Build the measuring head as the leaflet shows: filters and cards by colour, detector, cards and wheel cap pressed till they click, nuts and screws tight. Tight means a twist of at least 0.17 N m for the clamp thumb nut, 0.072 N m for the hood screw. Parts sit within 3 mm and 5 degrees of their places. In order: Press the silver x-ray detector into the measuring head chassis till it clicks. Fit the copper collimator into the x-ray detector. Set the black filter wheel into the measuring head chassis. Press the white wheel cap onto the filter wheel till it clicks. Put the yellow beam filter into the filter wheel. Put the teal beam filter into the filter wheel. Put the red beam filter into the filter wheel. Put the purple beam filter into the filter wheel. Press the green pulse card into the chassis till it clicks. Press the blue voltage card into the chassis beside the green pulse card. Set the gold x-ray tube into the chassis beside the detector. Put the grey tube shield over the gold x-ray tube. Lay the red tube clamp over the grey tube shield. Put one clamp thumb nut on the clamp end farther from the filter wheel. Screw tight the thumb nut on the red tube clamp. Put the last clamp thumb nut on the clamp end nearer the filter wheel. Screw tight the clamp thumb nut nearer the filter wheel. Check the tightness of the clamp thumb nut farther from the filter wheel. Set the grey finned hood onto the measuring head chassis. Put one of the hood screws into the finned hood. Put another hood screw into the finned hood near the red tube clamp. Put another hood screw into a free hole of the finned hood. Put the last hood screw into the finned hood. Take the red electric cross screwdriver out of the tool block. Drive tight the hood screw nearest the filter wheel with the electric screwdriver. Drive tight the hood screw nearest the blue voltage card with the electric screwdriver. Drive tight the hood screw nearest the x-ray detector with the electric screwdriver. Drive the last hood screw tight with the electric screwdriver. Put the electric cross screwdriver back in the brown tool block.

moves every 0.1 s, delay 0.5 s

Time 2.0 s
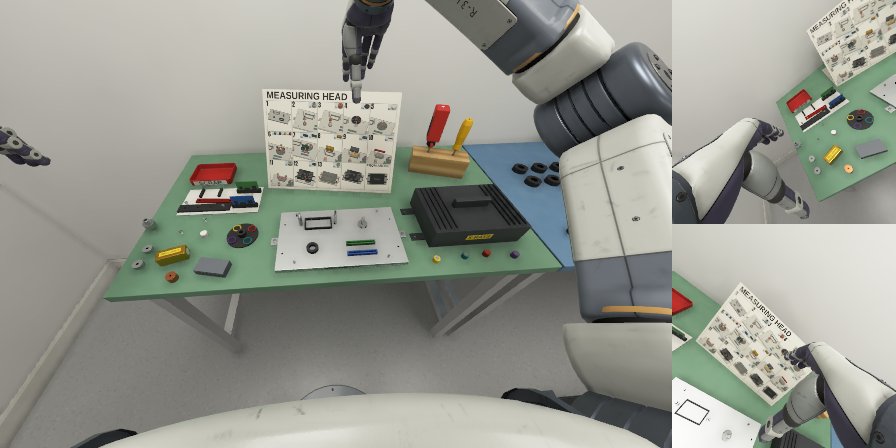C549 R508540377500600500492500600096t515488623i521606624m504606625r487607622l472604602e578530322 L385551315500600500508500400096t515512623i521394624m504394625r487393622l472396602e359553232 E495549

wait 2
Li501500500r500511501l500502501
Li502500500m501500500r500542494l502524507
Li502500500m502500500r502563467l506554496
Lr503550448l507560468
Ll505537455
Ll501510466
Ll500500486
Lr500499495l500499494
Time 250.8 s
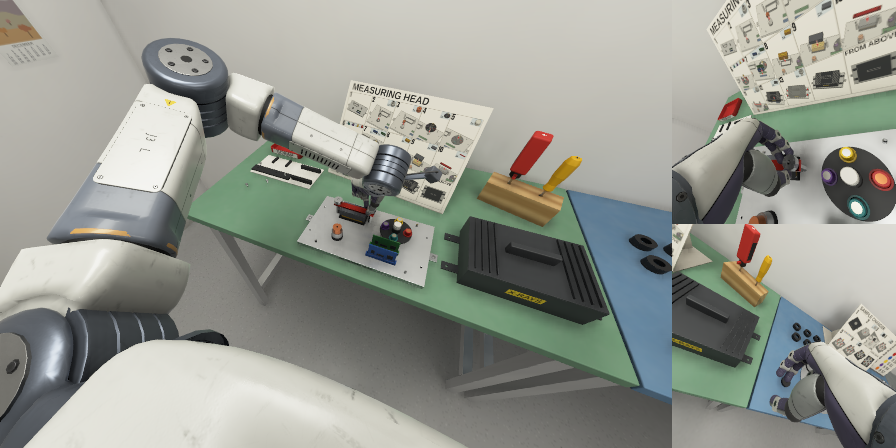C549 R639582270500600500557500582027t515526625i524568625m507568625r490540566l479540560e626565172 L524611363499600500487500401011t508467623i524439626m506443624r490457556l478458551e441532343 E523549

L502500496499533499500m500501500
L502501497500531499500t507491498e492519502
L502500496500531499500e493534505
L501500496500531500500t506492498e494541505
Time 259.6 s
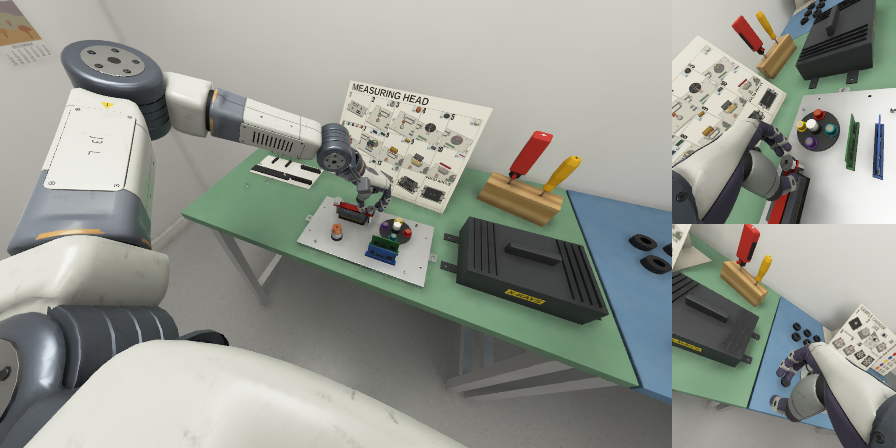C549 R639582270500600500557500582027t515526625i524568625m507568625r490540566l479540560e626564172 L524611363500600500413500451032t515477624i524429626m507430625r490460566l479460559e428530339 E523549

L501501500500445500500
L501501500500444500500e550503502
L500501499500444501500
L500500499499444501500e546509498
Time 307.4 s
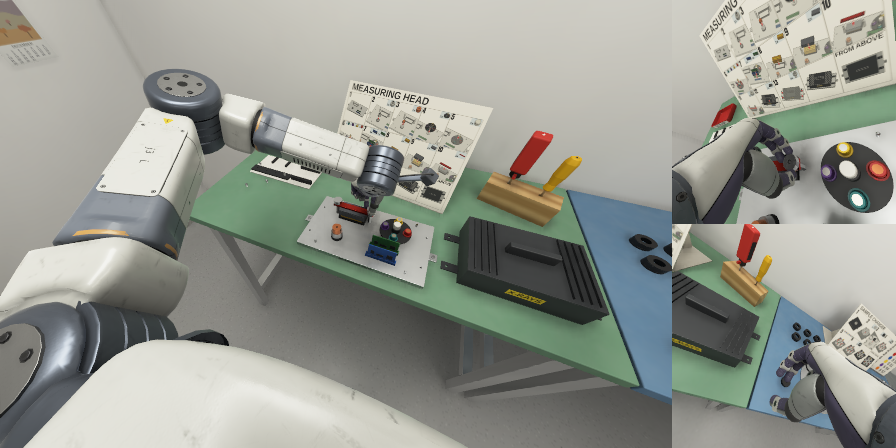C549 R639582270500600500557500582027t515526625i524568625m507568625r490540566l479540560e626565172 L523611363500600500500500400017t515471624i524437625m506441625r490460564l479461557e443541344 E523549

L501499500500518500500t499491498l500499498
L501499500501511500500t499490497r500499497l500500498
Lt498488496i499508497l500500498
Lt498486496i499509497m500503499l500499498
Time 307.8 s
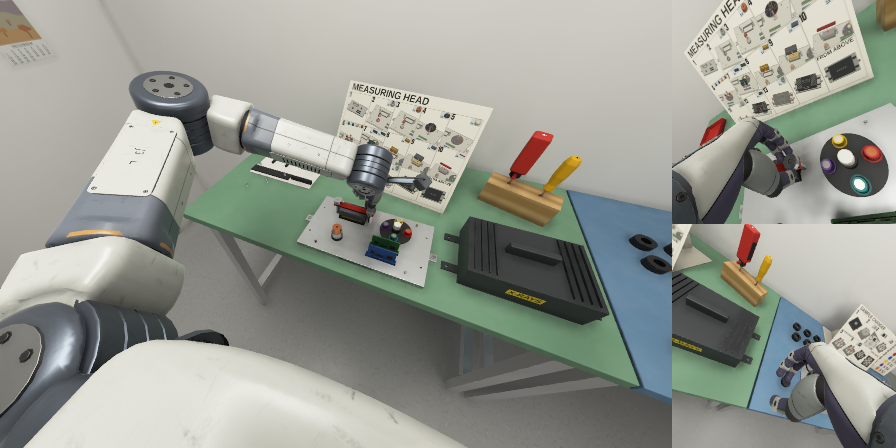C549 R639582270500600500557500582027t515526625i524568625m507568625r490540566l479540560e626565172 L523611363500600500472500404015t516470624i523437625m506442624r490460560l479460554e437541344 E523549

Lr499499499
L500500500499501499500t499483494i499511497m499505498
L500500500499505500500t499477492i499514496m499507497r499498499
L501500500500508500500t499477491e495496498
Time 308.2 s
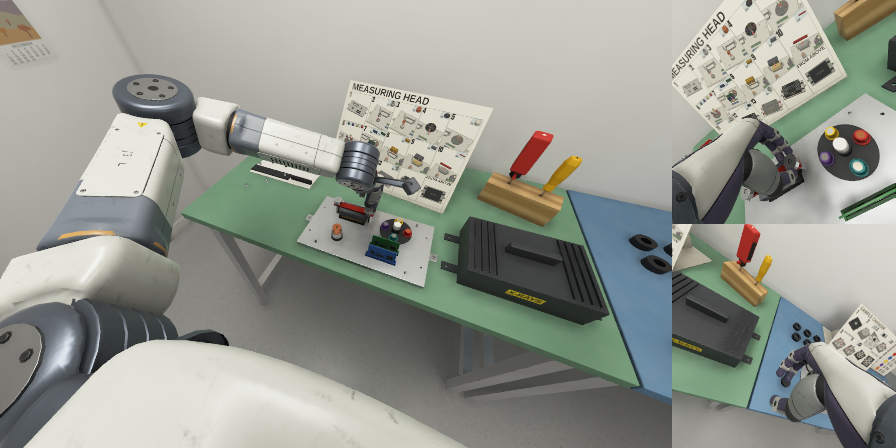C549 R639582270500600500557500582027t515526625i524568625m507568625r490540566l479540560e626565172 L523611363499600501460500408015t517470624i523437625m506442624r491459557l479460552e433542343 E523549

L501500500500510500500t499476491i498516495m500508497
L501500500500510500500t499475491
L501500500500507500500
Lt497475490m500506497
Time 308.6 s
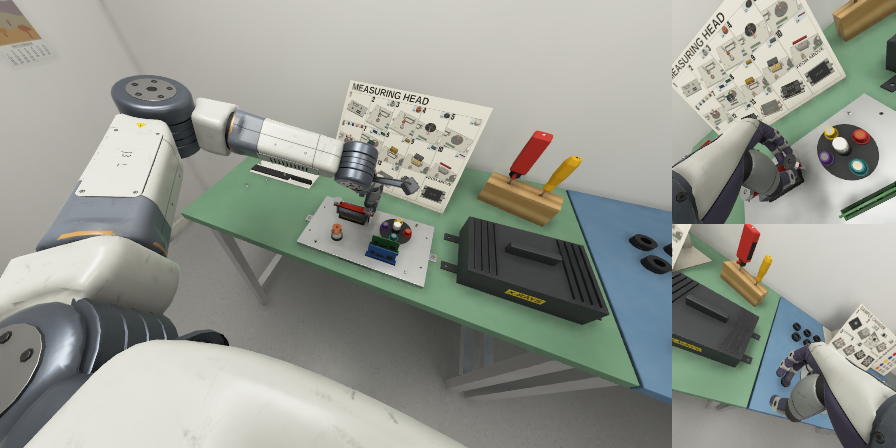C549 R639582270500600500557500582027t515526625i524568625m507568625r490540566l479540560e626565172 L523611363500600500457500410014t517469624i524437625m506443624r490458556l478459551e431542343 E523549

hold
hold
L501500500500505500500t497469486i497520492m500509495
L501500500500509500500t497467485i497521491m500510495
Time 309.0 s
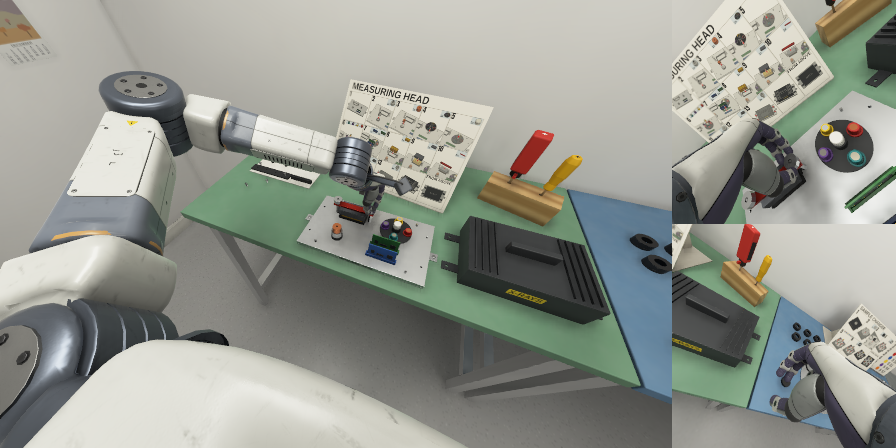C549 R639581270500600500557500582027t515526625i524568625m507568625r490540566l479540560e626565173 L523610363500600500447500415014t518470624i524437626m506445624r490457556l478459551e429541342 E523549

L502500500500511500500
L502500500499511500500t496467485
hold
L503500497500503499500t504469486i495524491m499507498
Lt509482492i496520493m499511495
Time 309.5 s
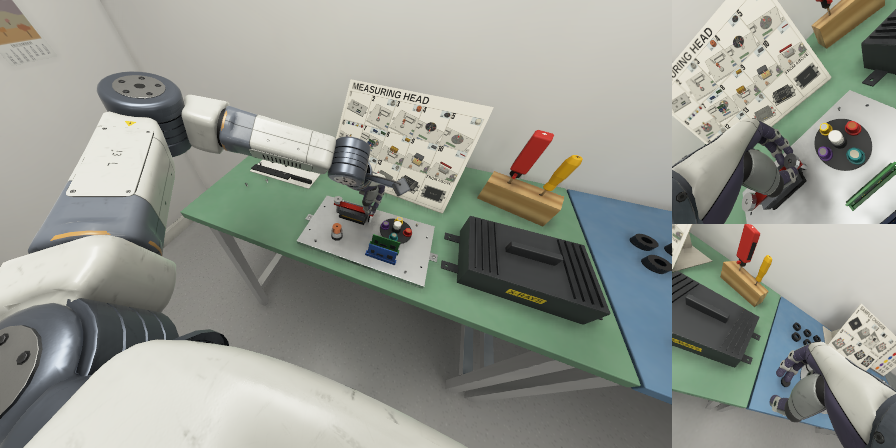C549 R639581270500600500557500582027t515526625i524568625m507568625r490540566l479540560e626565173 L523610364500600501443500418013t518469624i524437626m506445624r490457556l478459551e428541342 E523549

L500500494499501500500m499513493
Lt510482492i500519493m498515492
Lt509481491i497520492m495517491
Lt508482491
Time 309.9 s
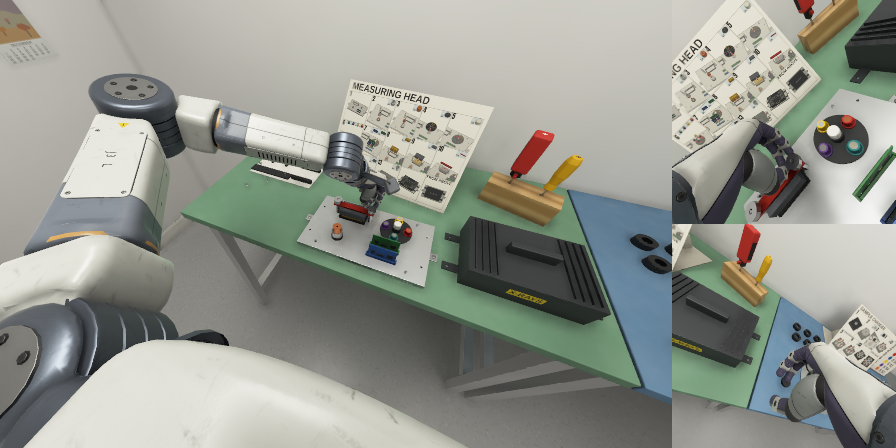C549 R639581269500600500557500582027t515526625i524568625m507568625r490540566l479540560e626565172 L523610364500600501434501425000t509452617i522441624m506446623r490457556l478459551e426541341 E523549

Lt505494497i495512495m500510494r500501502l500501501
Lt503515504i497496499m500495498r500501504l501502505
Lt502529506i498487500m500486499r501503507
Lt503533507i500485500m500484500r500502507l500501504
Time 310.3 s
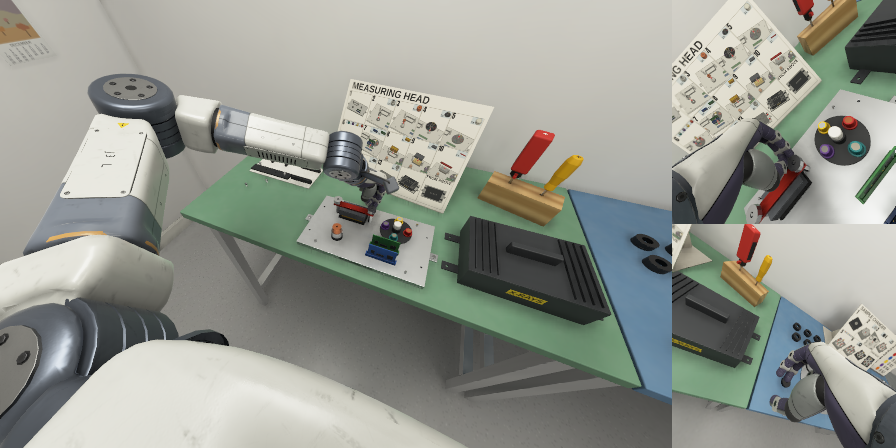C549 R639581269500600500557500582027t515526625i524568625m507568625r490540566l479540560e626565172 L523610365500600501434501425000t511450618i526442625m506445625r490457556l478459551e426541341 E523549

Lt505538507i500486500r500501505
Lt507537506i500493501r500500502l500500502
Lt505529503i500498500r500500502
Lt500501500i500501500l501500502
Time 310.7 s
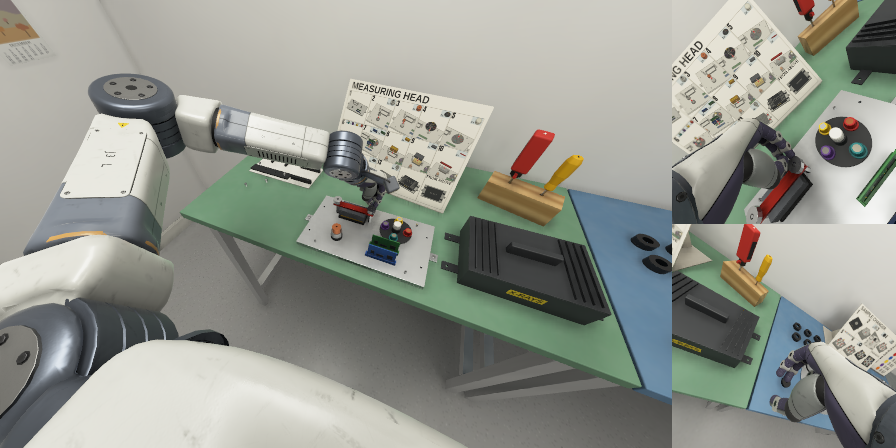C549 R639581269500600500557500582027t515526625i524568625m507568625r490540566l479540560e626565172 L524610365500600501434501425000t511450617i524439625m507438624r490459560l479461555e426541341 E523549

Lt498490500
Lt498488500l500500502
Ll500500501
hold
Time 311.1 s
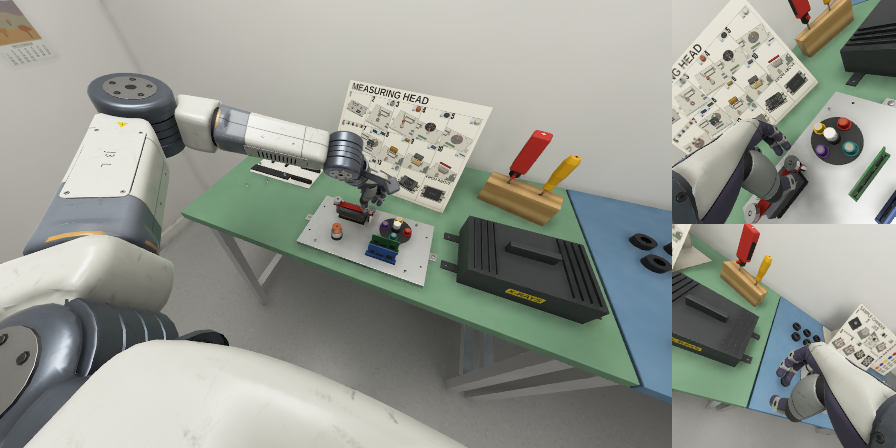C549 R639581270500600500557500582027t515526625i524568625m507568625r490540566l479540560e626565173 L524610364500600500433500426046t517488625i524426625m506427625r490460565l478461557e426541342 E523549

hold
hold
hold
L499494501500498500500
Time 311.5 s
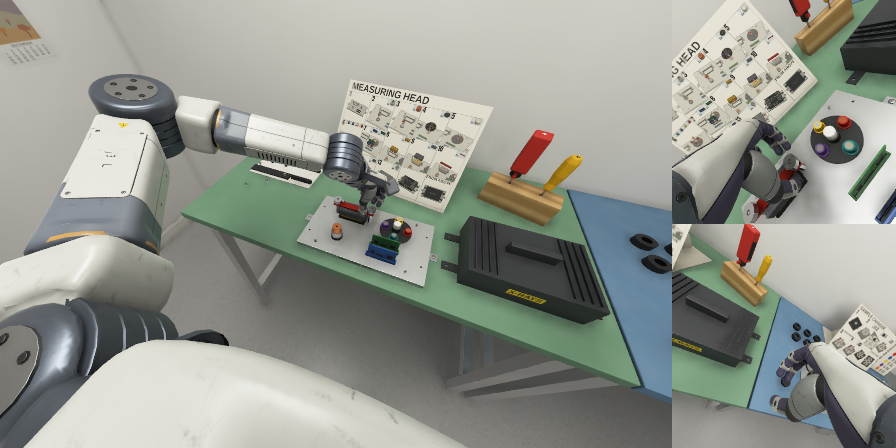C549 R639581270500600500557500582027t515526625i524568625m507568625r490540566l479540560e626565173 L523610363500600500433500425039t516481624i524427625m506427625r490460566l479461559e426541341 E523549

L497488501500496500500
L493489502500492500500
L489493504500488500500
L487496506500485500500e499496499
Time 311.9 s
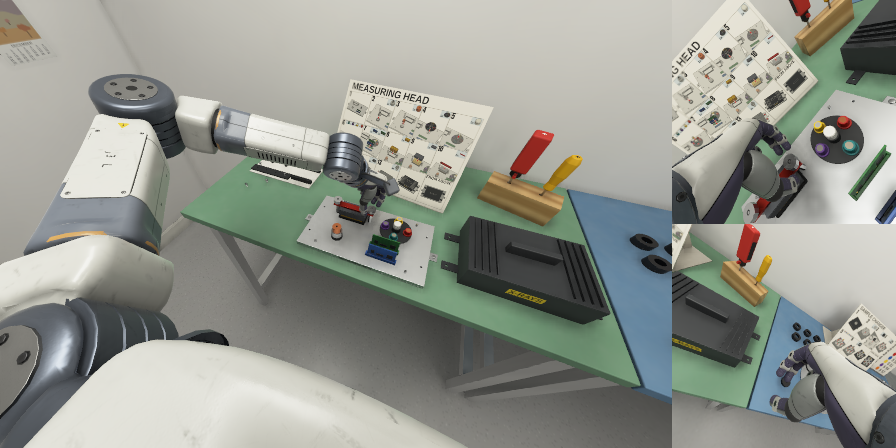C549 R639581270500600500557500582027t515526625i524568625m507568625r490540566l479540560e626565173 L523610363500600500433500425038t515480624i524427625m506427625r490460566l479461559e426541341 E523549

L486498506500483500500e499495499
L485500505500482500500
L485500505500482500500
L485499506500482500500
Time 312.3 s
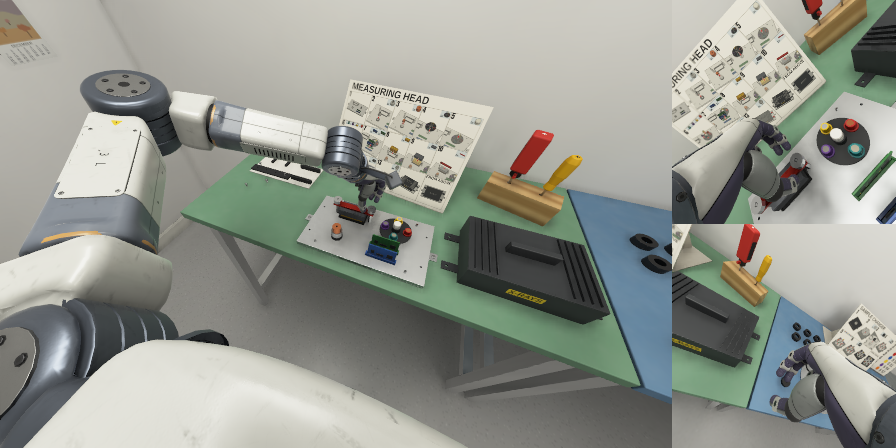C549 R639581270500600500557500582027t515526625i524568625m507568625r490540566l479540560e626565173 L521606364500600500442500418038t515480624i524427625m506427625r490460566l479461559e425540341 E523549

L485500506500483501500
L485500506500483501500
L485500506500482500500e502497500
L485500506500482500500
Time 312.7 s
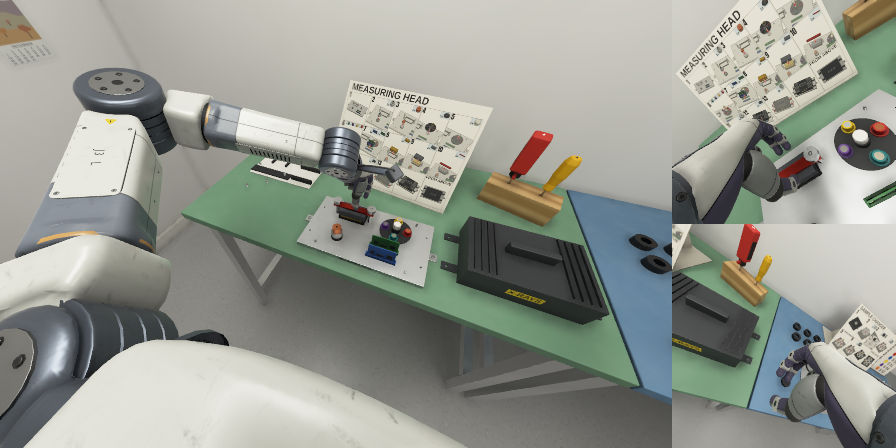C549 R639582270500600500557500582027t515526625i524568625m507568625r490540566l479540560e626565173 L513606367501600500469500405038t515480624i524427625m506427625r490460566l479461559e424539340 E523549

L485500505500483501500
L486502505500484501500
L488505505500486500500
L492510503500491500500
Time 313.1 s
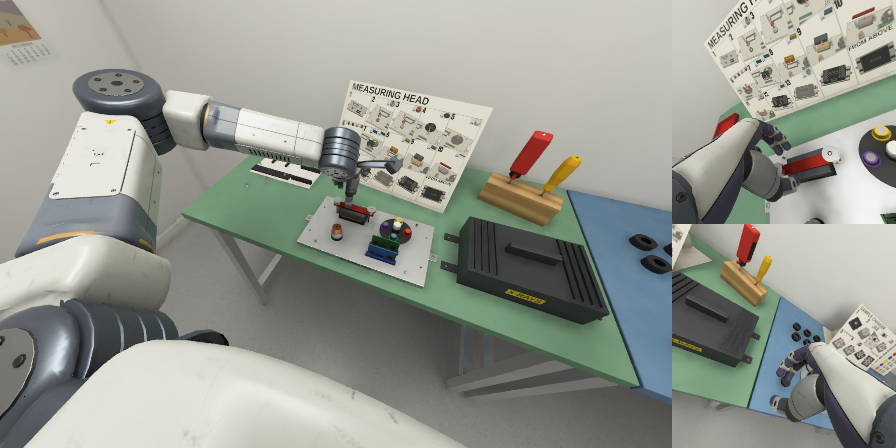C549 R639582270500600500557500582027t515526625i524568625m507568625r490540566l479540560e626565172 L508606369500600500491500400038t515480624i524427625m506427625r490460566l479461559e424539340 E523549

L496514501500495500500
L499510501
L500503500500499500500
L500500500
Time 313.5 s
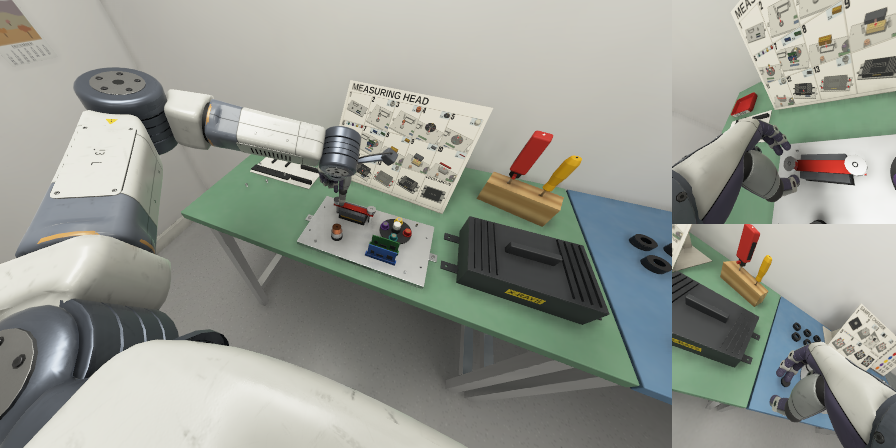C549 R639582270500600500557500582027t515526625i524568625m507568625r490540566l479540560e626565172 L501608372500600500517500401038t515480624i524427625m506427625r490460566l479461559e424539340 E523549

hold
Lt500496500i500504500m500504500
hold
Lt500496500i500504500m500504500
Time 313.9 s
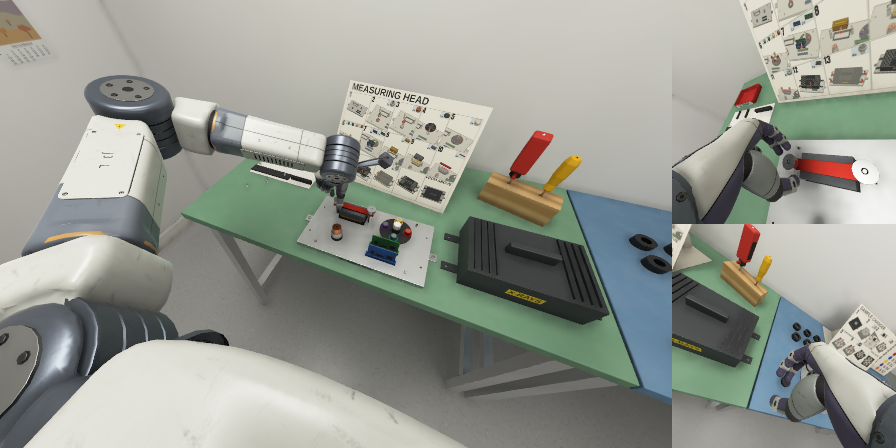C549 R639582270500600500557500582027t515526625i524568625m507568625r490540566l479540560e626565172 L500611372500600500520500402038t515480624i524427625m506427625r490460566l479461559e425541341 E523549

Lt499496500i500504500m500504500
Lt499496500i500504500m500504500
Lt500495500i500504500m500504500
Lt500495500i500504500m500504500
Lt500495500i500502500m500504500
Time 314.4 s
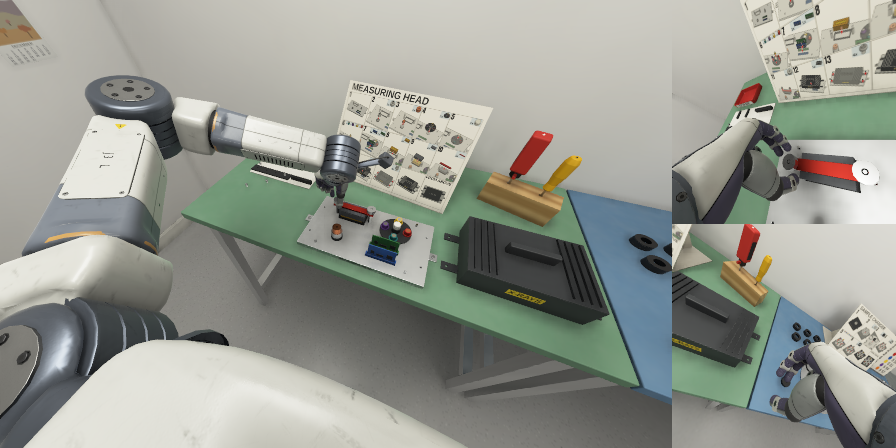C549 R639582270500600500557500582027t515526625i524568625m507568625r490540566l479540560e626565172 L500611372500600500520500402030t516476624i524431625m506430625r490460566l479461559e425541341 E523549

Lt500501500i500499500m500504500
Lt500501500m500504501
Lm500505500
Lt500496499i499502499m500501499
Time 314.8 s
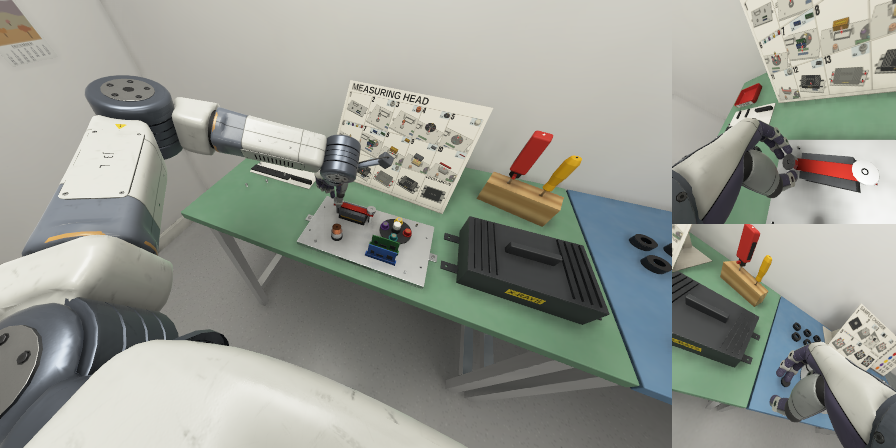C549 R639582270500600500557500582027t515526625i524568625m507568625r490540566l479540560e626565172 L500611372500600500520500402021t515471625i524435625m506435625r490460566l479461559e425541341 E523549

Lt501491498i499504499m500502498r500499498l500500499
Lt501490497i499504499r500500497l501500497
L500500500500501500500i500504499m500503498r500500497
L500500500500508500500t501490497i499505499m500504498r500500497l501499497
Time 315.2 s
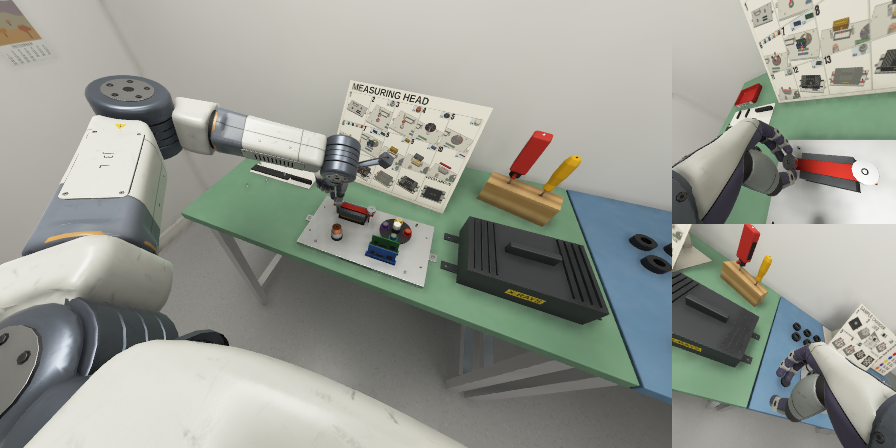C549 R639582270500600500557500582027t515526625i524568625m507568625r490540566l479540560e626565172 L500611372500600500520500402019t515472625i524434625m506440626r490460566l479461559e425541341 E523549

L500500501500515500500t501489497i499506499m500505498r500500497e487496495
L500499501500518500500r500500497l500500498
L500499501500519500500t499488497r500500497l500500498
L500500501500519500500i499507498l500500498
L501500501501517500500t497486496i499508498r500499497l500499498
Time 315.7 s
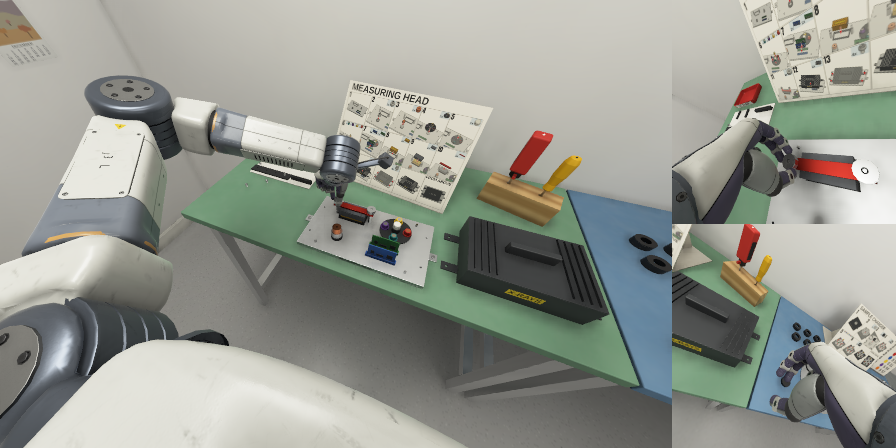C549 R639582270500600500557500582027t515526625i524568625m507568625r490540566l479540560e626565172 L500611372500600500516500401016t515469624i524435625m506440625r490460563l479461556e423542341 E523549

L501500501501511500500t496484495i499509498l500499498
Lt498483494i499509497
L502499500t501483495i499510497m500503499r500499499l500499499
Lt502484495l500499499
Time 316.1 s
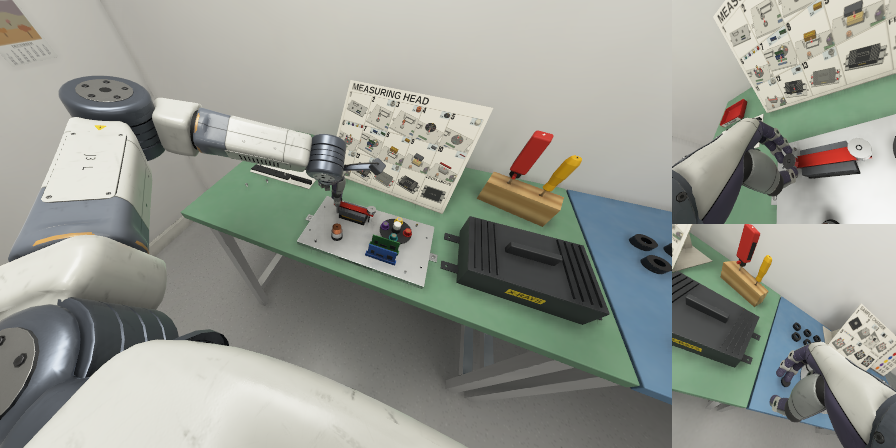C549 R639582270500600500557500582027t515526625i524568625m507568625r490540566l479540560e626565173 L500611372500600500485500401016t518470624i523435625m506442624r490460559l479460553e417541338 E523549

L502499500500501500500t502481493i499512496m500505498r499499499
L502499500499505500500t503476491i498514495m500507497r499499499
L502499500499508499500t503475490i498515495r500499499
L502499500500510499500t503475490r500499499
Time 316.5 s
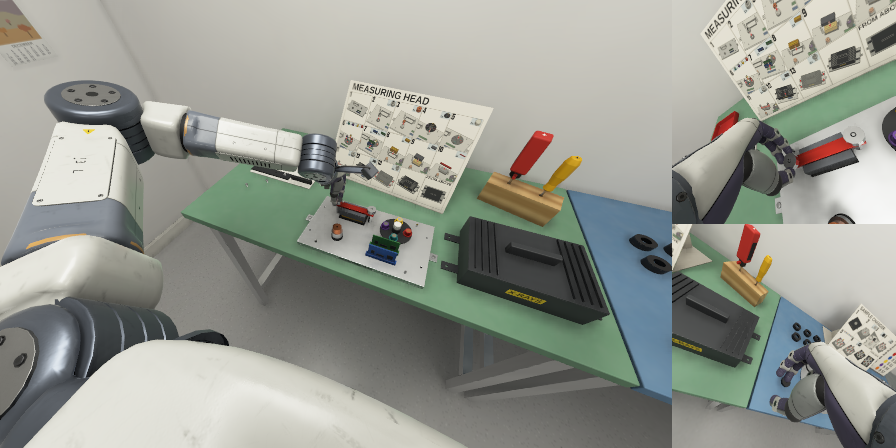C549 R639582270500600500557500582027t515526625i524568625m507568625r490540566l479540560e626565173 L500611372499600501479501402013t514467624i523436625m506443624r490459557l478459552e415542337 E523549

L503499500500510500500i498515495
L503499500500506500500i498516495
Lt503475490
Lm500504498
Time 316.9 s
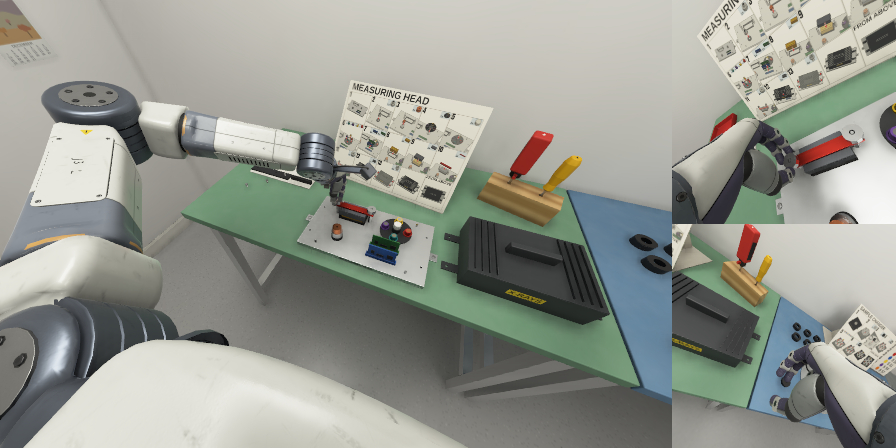C549 R639582270500600500557500582027t515526625i524568625m507568625r490540566l479540560e626565172 L500611372500600500473500404012t514467624i524436625m506444624r490458556l478458551e413542336 E523549

L503499499500501500500
hold
hold
L504499500500505500500t504471488i496518493m500505498
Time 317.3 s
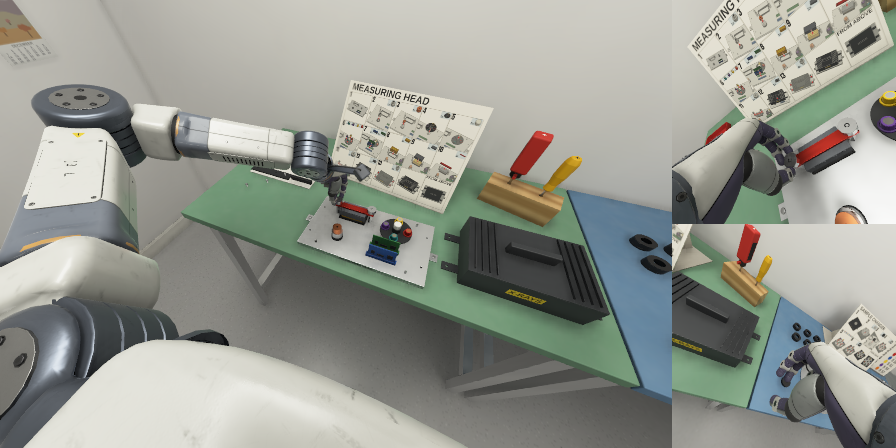C549 R639582270500600500557500582027t515526625i524568625m507568625r490540566l479540560e626565173 L500611373500600500464500407011t515467624i525436625m506445623r490457556l478458551e411543335 E523549

L504499500500509500500t504468486i496520492m500507497e496497498
L504499499500511499500t504467485e495497497
L504500499500512499500
L505499499500512500500i498521492m500505497
L505499499500511500500
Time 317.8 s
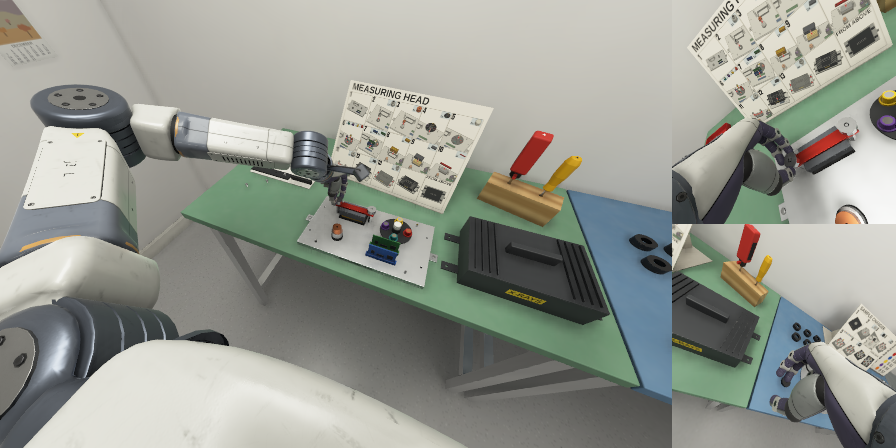C549 R639582270500600500557500582027t515526625i524568625m507568625r490540566l479540560e626565172 L500611373499600500463500407011t515467624i525436625m506445623r490457556l478458551e411543335 E523549

hold
L505499498499503499500t500466484m500502499
Lm500499501
hold
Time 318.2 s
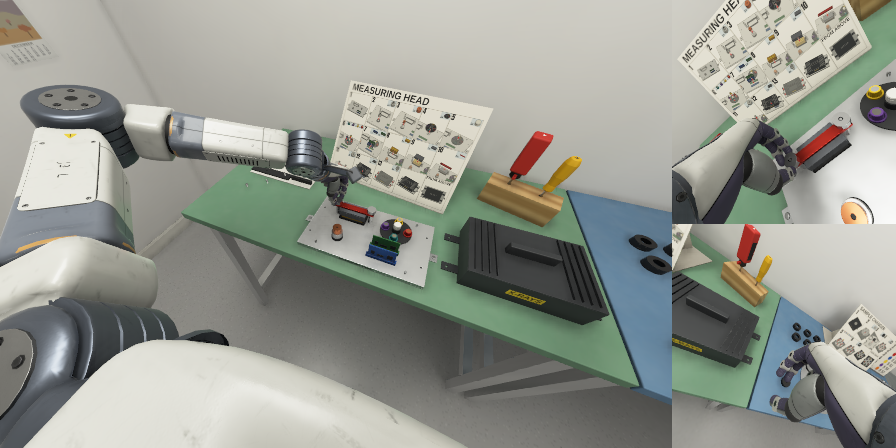C549 R639582270500600500557500582027t515526625i524568625m507568625r490540566l479540560e626565172 L500611373500600501449500414011t517467624i523436625m506447623r490457556l478458551e409542334 E523549

L505500498500502500500t500464482i495523490
L505500499500505500500t501462481i495524490m500500501
L504500499500508500500i496525489
L503500500499510500500
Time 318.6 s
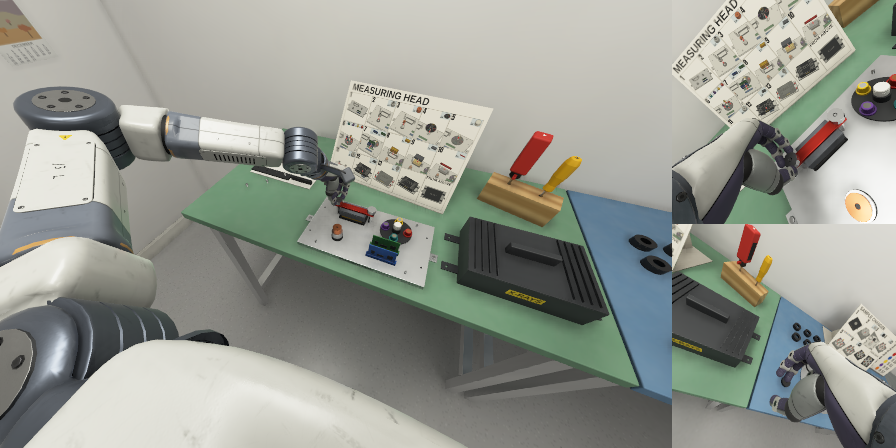C549 R639582270500600500557500582027t515526625i524568625m507568625r490540566l479540560e626565172 L500611373500600500443500418010t518467624i525436626m506449622r490457556l478458551e408543333 E523549

L503500501499510500500
Lt499462480i502526489m501499501
L503500500500502499500
Lt497462480m501497501
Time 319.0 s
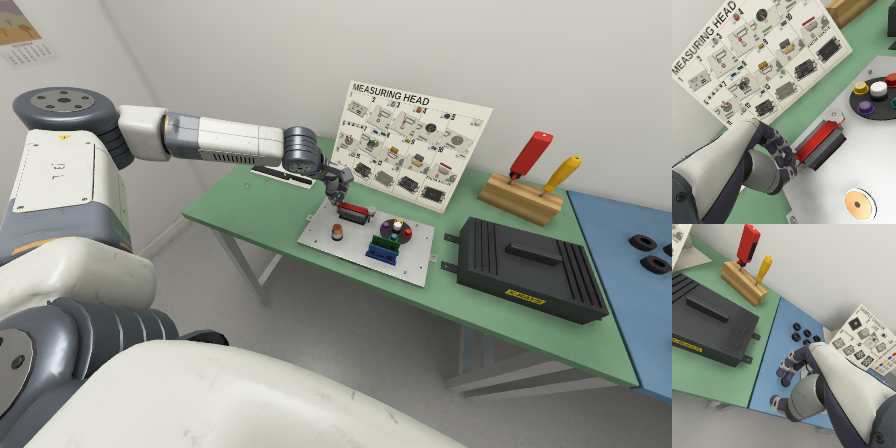C549 R639582270500600500557500582027t515526625i524568625m507568625r490540566l479540560e626565173 L500611373500600501438500421009t518467624i520435625m505450622r490457556l478458551e407543333 E523549

hold
Lt498471487i501523491m500498501
Lt508497499i501506498m500500501
Lt507520507i499492502m499506497
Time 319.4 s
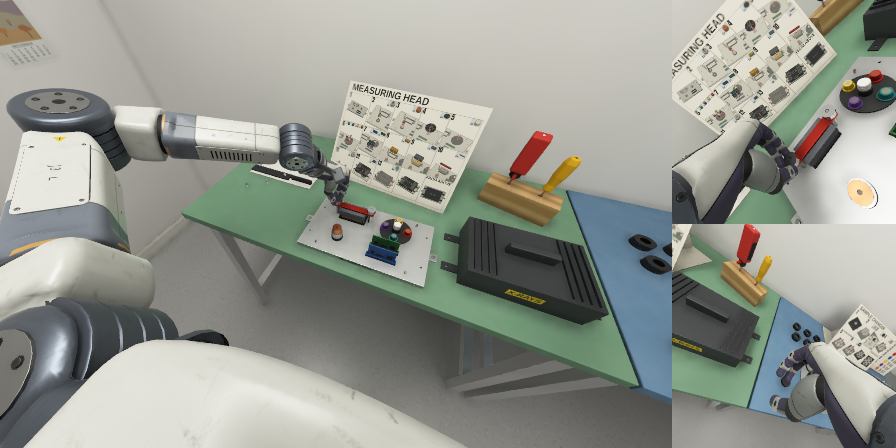C549 R639582270500600500557500582027t515526625i524568625m507568625r490540566l479540560e626565173 L500611373499600500432500427009t519467624i518435625m505450622r490457556l478458551e406543332 E523549

Lt507521507i499488503m499504497
Lt507522507i499488502m500501498
L499506498499500501500t504530505i501487500m500485501r500500503l500502504
Lt502533505i502493500m501483502r500501504l500501503
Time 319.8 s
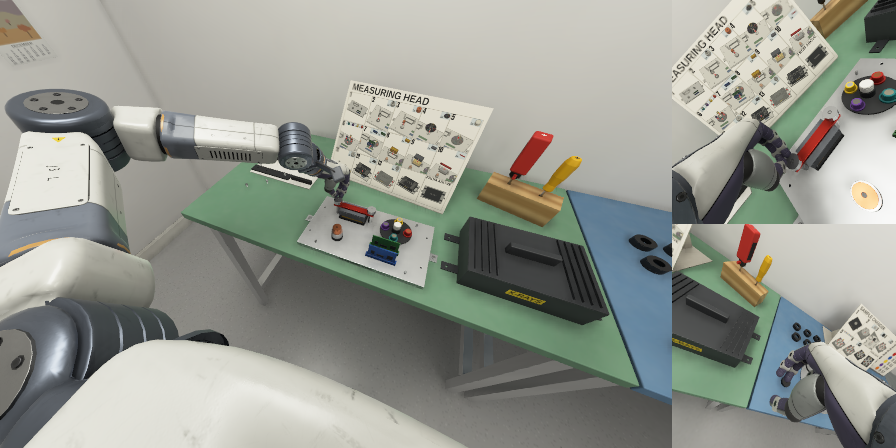C549 R639582269499600500557500582027t515526625i524568625m507568625r490540566l479540560e625565172 L500610374501600501432501427000t510448617i520443623m506442625r490457556l478458551e405543332 E523549

L498506497t501536504i502499500m501486502r500502507l501502505
Lt501537504i503503500r500501504l500500503
Lt501539504i503502500r500499504l500500503
Lt500523501m500499500r500500502l500500502
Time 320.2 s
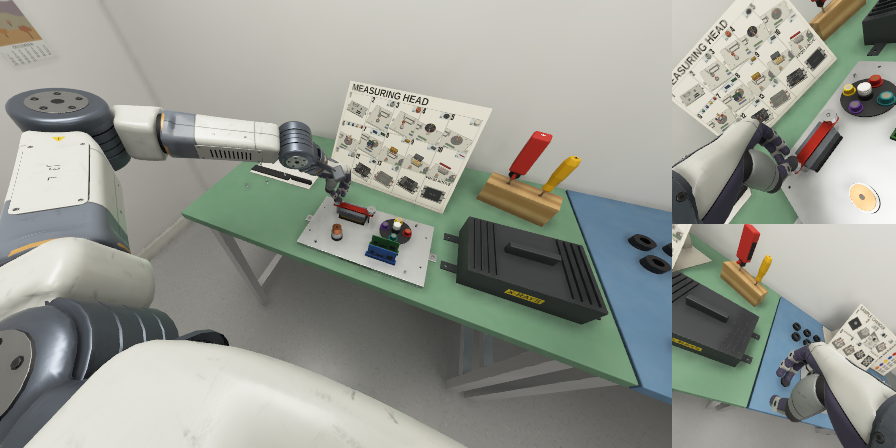C549 R639582270500600500557500582027t515526625i524568625m507568625r490540566l479540560e626565172 L501610374501600502431502428009t516459620i519428626m505441623r490457556l478459552e406543332 E523549

Lt498492500r500500502
Lt498483500l501500501
Lt499484500r500501501l501500501
Lr500501501
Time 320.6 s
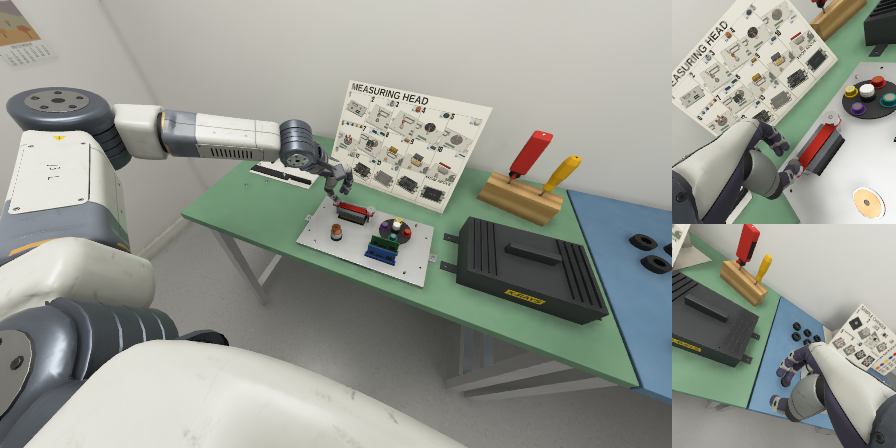C549 R639582270500600500557500582027t515526625i524568625m507568625r490540566l479540560e626565173 L501611373500600501431501428050t517493625i523427626m506428625r490459563l478460557e406543333 E523549

Lt500496500r500501501l500501501
hold
hold
L500495500
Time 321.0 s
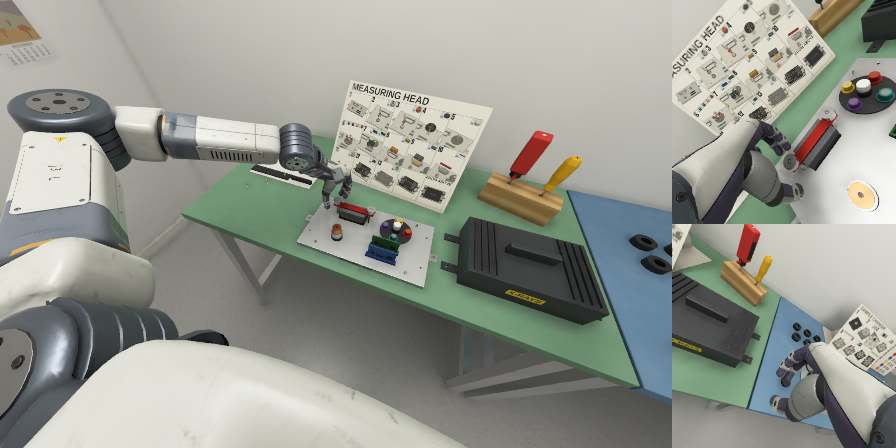C549 R639582270500600500557500582027t515526625i524568625m507568625r490540566l479540560e626565172 L500611373500600500431500427043t515485625i524427626m506427625r490459565l478460558e406543332 E523549

L500491500
L500493500
hold
hold
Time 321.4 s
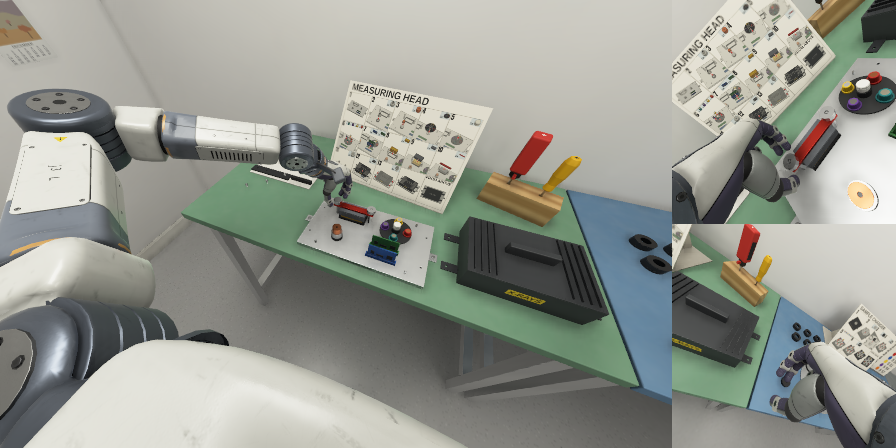C549 R639582270500600500557500582027t515526625i524568625m507568625r490540566l479540560e626565172 L500611373500600500431500427037t515480625i524427626m506427625r490460566l478461559e406543332 E523549

hold
Lt499503501i499495501m500504498
Lt499513502i497484502m499517487
Lt500524500i496474500m499528468
